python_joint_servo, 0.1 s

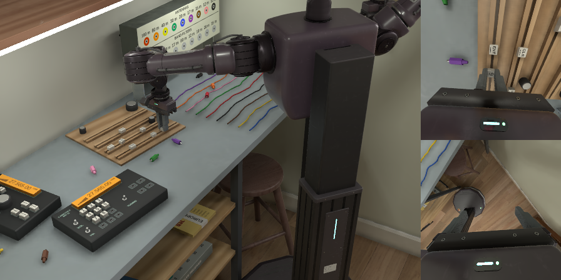R joints 17 136 -7 126 -72 43 123, 326 -394 329, 0 0 -100, 0 -100 0, 110. L joints 74 72 -93 95 -73 -6 54, 434 401 35, 0 0 -100, 85 52 0, 15. Torso joints 804. Base. Camera -1244 736 1038, 81 -25 -53, -31 -95 -3
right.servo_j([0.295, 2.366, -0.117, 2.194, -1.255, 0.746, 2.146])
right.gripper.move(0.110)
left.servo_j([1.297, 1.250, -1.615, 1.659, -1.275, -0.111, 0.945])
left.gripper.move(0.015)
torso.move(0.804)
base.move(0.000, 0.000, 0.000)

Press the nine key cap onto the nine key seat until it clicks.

left.servo_j([1.303, 1.255, -1.609, 1.667, -1.286, -0.109, 0.949])
left.gripper.move(0.000)
